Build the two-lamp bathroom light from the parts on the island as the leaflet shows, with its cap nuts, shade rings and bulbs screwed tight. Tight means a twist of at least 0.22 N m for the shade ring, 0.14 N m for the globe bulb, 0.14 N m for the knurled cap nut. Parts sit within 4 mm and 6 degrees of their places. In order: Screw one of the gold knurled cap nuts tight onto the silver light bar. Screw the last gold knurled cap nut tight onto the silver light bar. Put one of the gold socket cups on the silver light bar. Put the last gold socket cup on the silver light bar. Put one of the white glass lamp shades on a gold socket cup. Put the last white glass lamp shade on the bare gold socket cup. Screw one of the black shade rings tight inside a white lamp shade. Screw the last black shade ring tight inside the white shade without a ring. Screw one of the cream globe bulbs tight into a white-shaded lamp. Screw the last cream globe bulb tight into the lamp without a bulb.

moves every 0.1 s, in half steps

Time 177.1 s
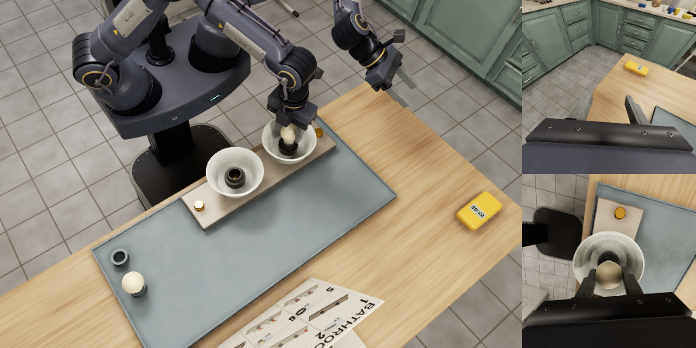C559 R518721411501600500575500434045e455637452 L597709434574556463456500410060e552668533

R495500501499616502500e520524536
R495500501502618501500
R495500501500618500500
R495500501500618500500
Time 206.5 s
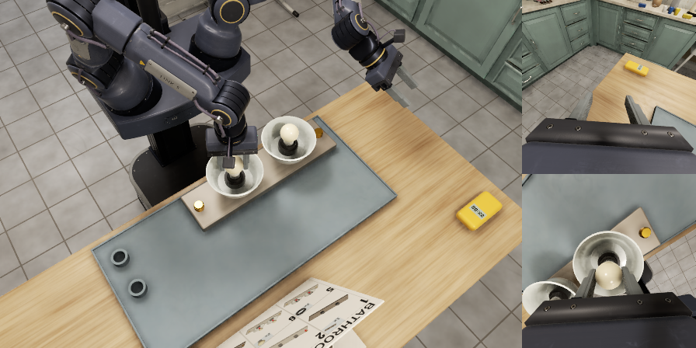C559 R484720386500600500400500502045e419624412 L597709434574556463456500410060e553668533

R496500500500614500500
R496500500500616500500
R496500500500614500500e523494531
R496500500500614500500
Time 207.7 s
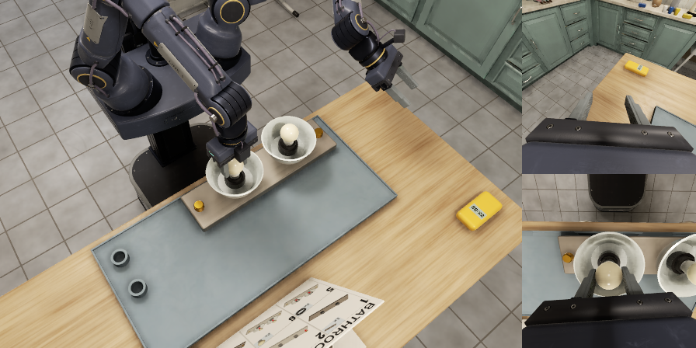C559 R484721386500600500582500557045e432623431 L597709433574556463456500410060e552668533

R493500503500616500500
R495500504500614500500
R495500504502614501500e535514538
R495500504502614501500
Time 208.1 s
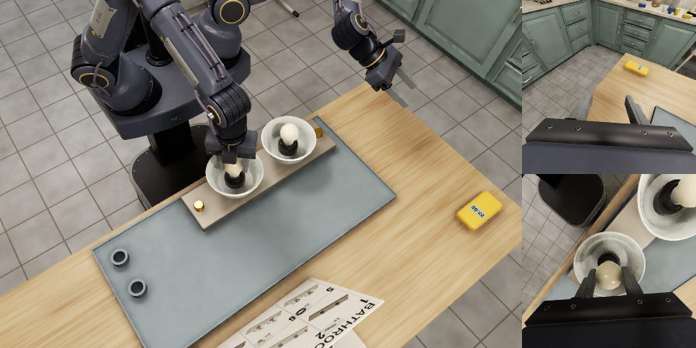C559 R484721386500600500598500479045e438624438 L597709433574556463456500410060e552668533

R495500504500614500500
R495500504500616500500
R498500503500616500500
R498500503500616500500e541528537
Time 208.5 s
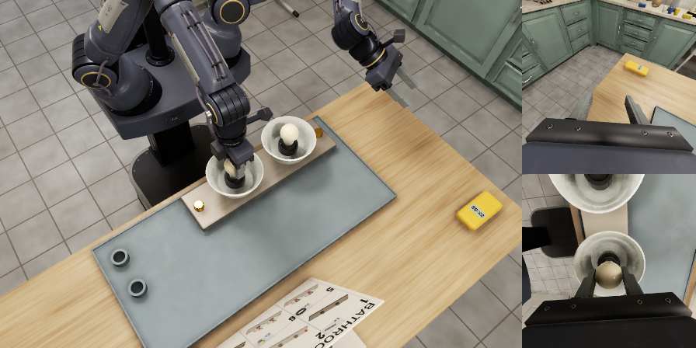C559 R483721386500600500549500413045e444628445 L597709434574556463456500410060e552668533

R498500503500614500500
R498500503500616500500
R499500502500614500500
R497500501500614500500
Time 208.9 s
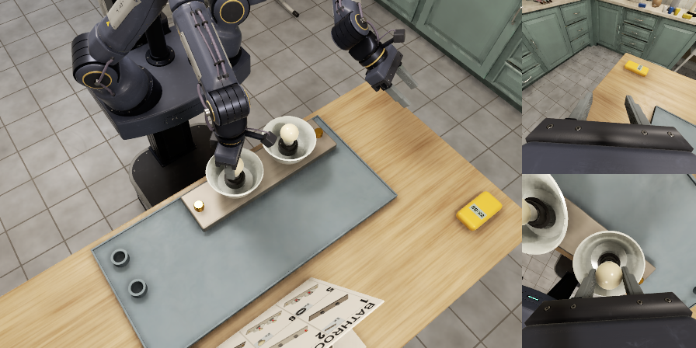C559 R483721386500600500469500405045e452634452 L597709434574556463456500410060e552669533

R497500501500614500500e539538528
R497500501500606500514
R497500501500568500510
hold
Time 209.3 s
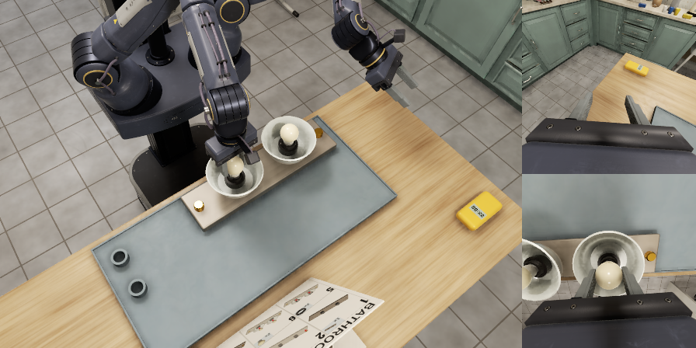C559 R483721386500600500420500440045e458640457 L597709434574556463456500410060e553668533

hold
hold
hold
R497498501500492500500
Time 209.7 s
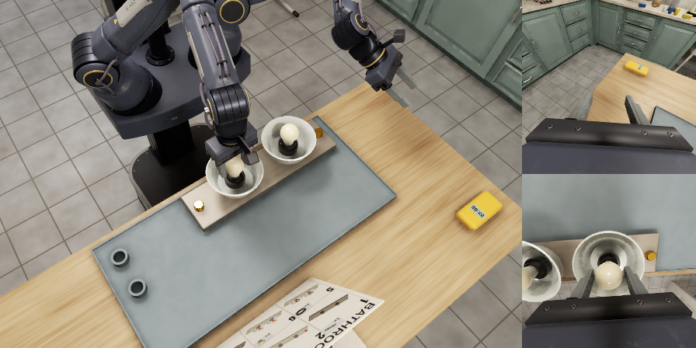C559 R483721386500600500420500440055e458640457 L597709434574556463456500410060e553668533

R497498501500454500500
R497498501500414500500
R496498500500392500500e472472476
R496498500500386500500
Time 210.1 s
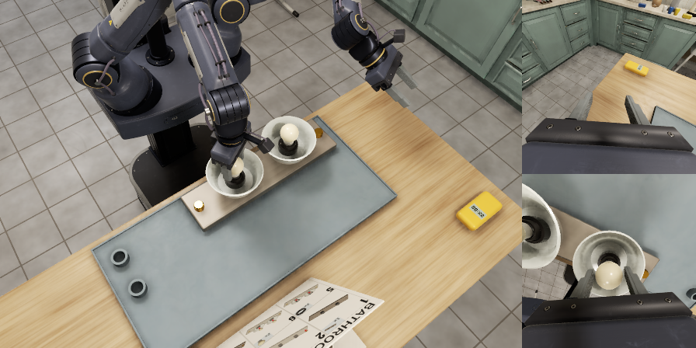C559 R483721386500600500470500405055e454636454 L597709434574556463456500410060e553668533

R497498501500384500500
R498498499500386500500
R497498501500384500500
R497498501501384498500
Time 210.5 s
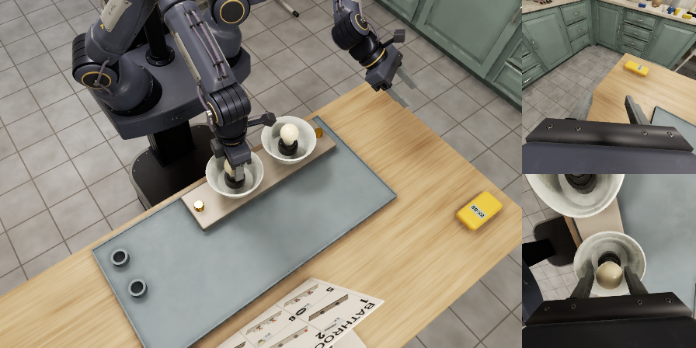C559 R483721386500600500550500414055e446629447 L597709434574556463456500410060e552669533

R497498501501386498500e471480466
R497498501500384500500
R499500502500388500500
R497498501500384500500
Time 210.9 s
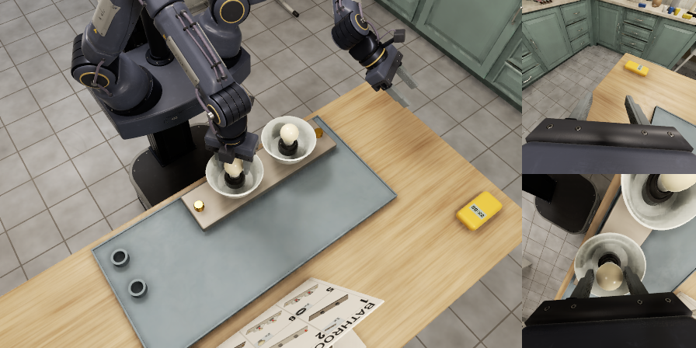C559 R484721386500600500598500479055e440625440 L597709434574556463456500410060e553668533

R496498500500384500500
R497498501500386500500
R497500501500384500500e476496467
R497498501500386500500
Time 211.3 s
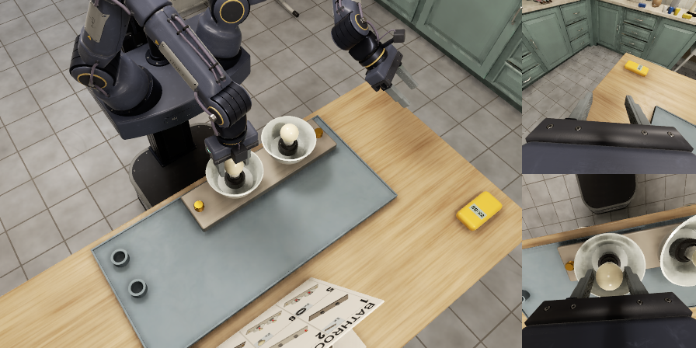C559 R483721386500600500586500550055e433623432 L597709433574556463456500410060e553669533

R497498501500386500500
R497498501500384500500
R497500501500386500500
R497500501500384500500e481502470
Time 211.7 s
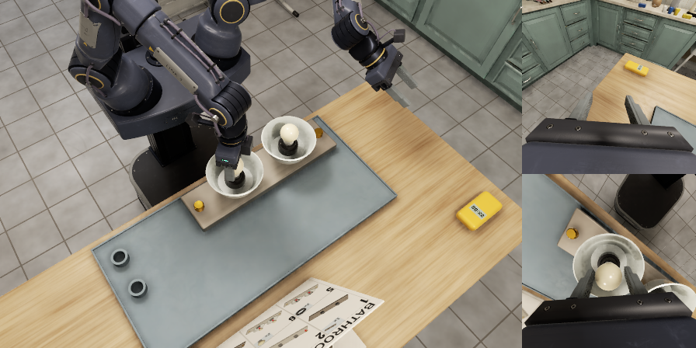C559 R483721386500600500510500599055e428622425 L597709434574556463456500410060e552669533

R497498501500386500500
R497498501500388500500
R497498501500386500500
R497498501500386500500
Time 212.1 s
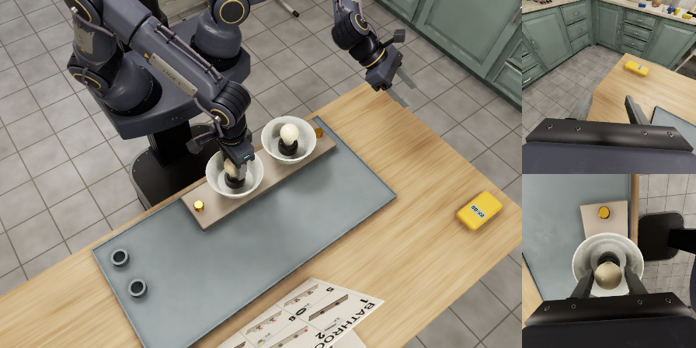C559 R483721386500600500433500574055e423623419 L597709434574556463456500410060e552669533

R497500501500386500500e488506474
R497500501500386500500
R497500501500386500500
R496498500500386500500
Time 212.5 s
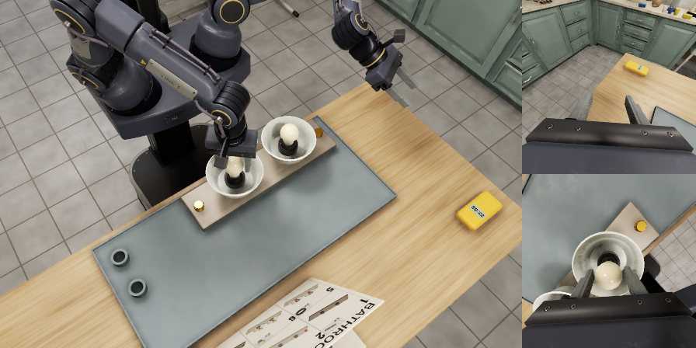C559 R483721386500600499400500500055e420624413 L597709434574556463456500410060e553668533

R496498500500386500500
R497498501500388500500
R497500501500384500500e490510478
R497500501500392500500
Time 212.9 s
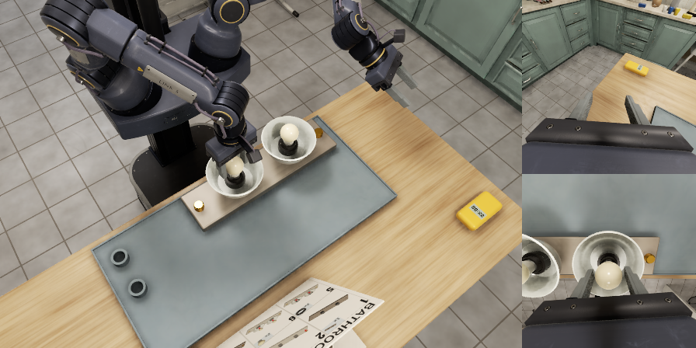C559 R483721386500600499432499427055e417626408 L597709434574556463456500410060e553668533

R497498501500432500500
hold
R497498501501496498500
R499500502501500498486
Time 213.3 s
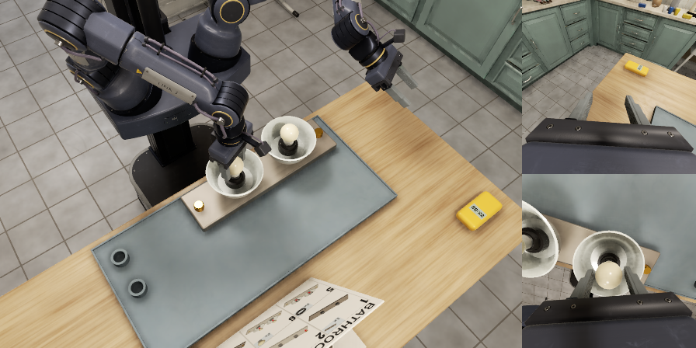C559 R483721386500600500448500415055e416627406 L597709434574556463456500410060e553668533

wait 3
R497498501
hold
R497498501500500500494
hold
hold
